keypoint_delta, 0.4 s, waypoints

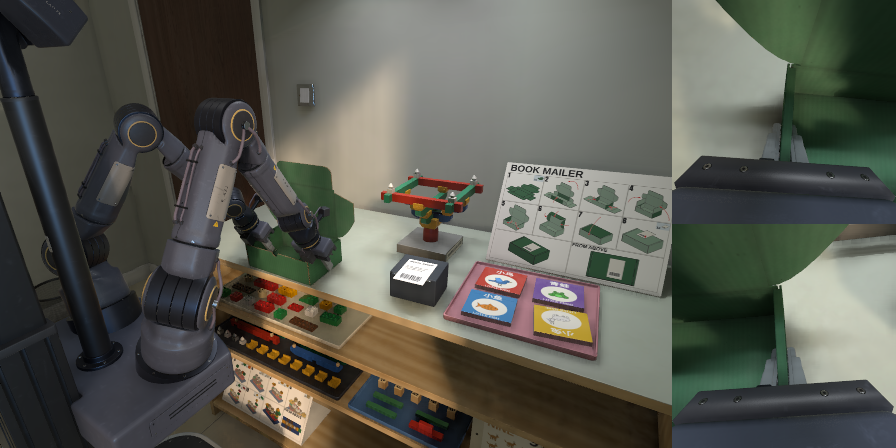R -51 551 1061, 31 84 45, 83 0 -56, 10. L -238 551 1195, 31 84 44, 82 0 -57, 10. Base. Camera 579, -2 37 93, 100 4 0

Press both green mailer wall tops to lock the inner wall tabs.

R559503484504499498496499503 L557503484496499504504499499 B500500500
